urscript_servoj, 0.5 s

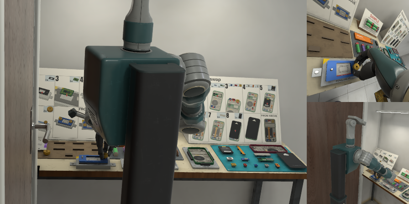R joints 46 28 -77 105 15 -108 111, 491 -79 42, 2 -3 -100, 70 -72 3, 19, tips 15 29 125, 23 63 126, 6 62 125, -10 43 55, -22 42 51. Torso joints 777. Base. Camera -1098 444 768, 88 -39 -29, -38 -92 9
servoj([0.8094, 0.4862, -1.3383, 1.8260, 0.2685, -1.8829, 1.9448])
rq_move(206)
set_thumb([0.015, 0.029, 0.125])
set_index([0.023, 0.063, 0.126])
set_middle([0.006, 0.062, 0.125])
set_ring([-0.010, 0.043, 0.055])
set_little([-0.022, 0.042, 0.051])
set_torso([0.777])
set_base([0.000, 0.000, 0.0000])

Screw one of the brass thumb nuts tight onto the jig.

servoj([0.9142, 0.7984, -1.5009, 1.9883, 0.3287, -1.1457, 1.2908])
rq_move(179)
set_thumb([0.016, 0.023, 0.125])
set_index([0.023, 0.069, 0.126])
set_middle([0.006, 0.069, 0.126])
set_ring([-0.010, 0.041, 0.060])
set_little([-0.022, 0.041, 0.054])
set_base([0.000, 0.000, 0.0002])
